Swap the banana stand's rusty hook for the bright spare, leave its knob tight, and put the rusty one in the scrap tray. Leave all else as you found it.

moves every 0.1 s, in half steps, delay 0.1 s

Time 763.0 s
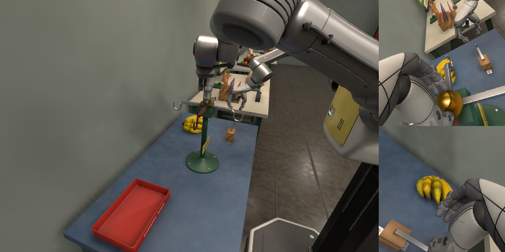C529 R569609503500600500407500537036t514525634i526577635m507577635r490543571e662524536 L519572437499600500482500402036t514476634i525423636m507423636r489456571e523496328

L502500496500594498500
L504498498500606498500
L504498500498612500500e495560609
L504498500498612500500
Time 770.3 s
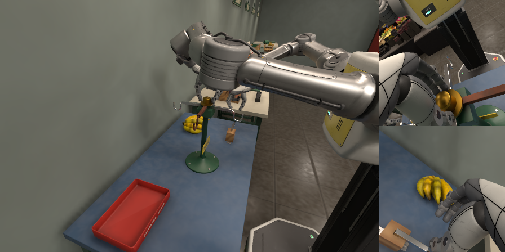C529 R569609503500600500407500537036t514525634i526577635m507577635r490543571e662524536 L519571436501600501401501514036t514475634i525423635m506423636r489456571e520522361

Lt500497500i500502500m500502500
L502498500498498502500t501494500i500505500m500506500
hold
L502498496500496500500t501495500i500505500m500506500
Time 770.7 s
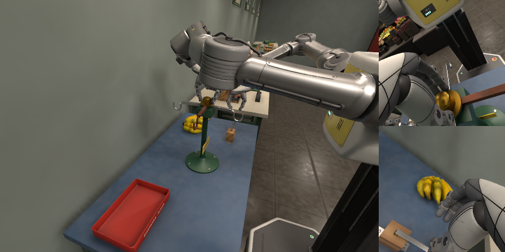C529 R569609503500600500407500537036t514525634i526577635m507577635r490543571e662524536 L519571436500600500401500513030t515472635i525426636m506426636r489456571e520522362

Lt500499499i500501499m500502499
L502500496500494500500t501490498i500504499m500505498r500500499
L502500496500486500500t502481495i499508498m500509496r500500497
L502498496502472500500t502476492i499510497m500512495
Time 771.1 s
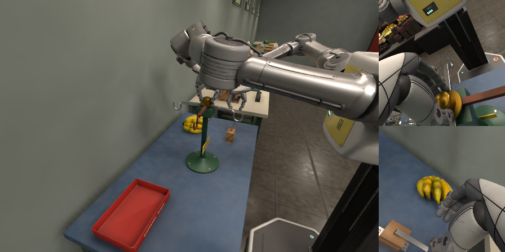C529 R569609503500600500407500537036t514525634i526577635m507577635r490543571e662524536 L519572436500600500400500509027t515471634i526428635m507427636r489456570e519522360

L502498496502438502500t502477492r500500497e485492443
L502498496500406502500t502477493i498510497r500500497
L502496496502392500500t502477493r500500497e489470397
L502498496502390500500t502477493r500500497
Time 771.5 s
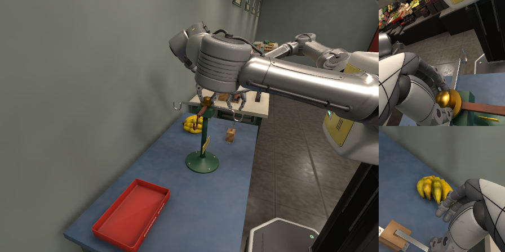C529 R569609503500600500407500537036t514525634i526577635m507577635r490543571e662524536 L519572436499600499406499467025t515469634i526429635m507428635r489456567e517520348

L502498496502390500500t502477493r500499497e510438411
L500498498502394502500t502478493i498511497r500499497
L500498498504408502500t502477493r500499497e531408461
L500498498504426502500t502477493e537404489
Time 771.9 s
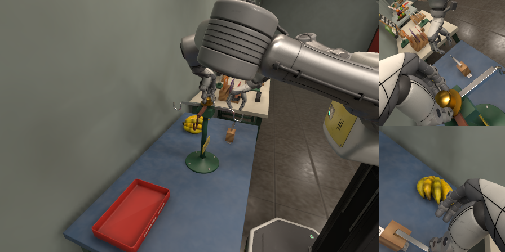C529 R569609503500600500407500537036t514525634i526577635m507577635r490543571e662524536 L519572436500600498468498405025t515469634i526428635m507428635r489455562e521501328

L500498498502434500500t502477493r500499499e543404510
L500498496502434500500t502477492r499498499e529442510
L502498496500432500500t502477492e504494498
L500498496502432500500t502477492
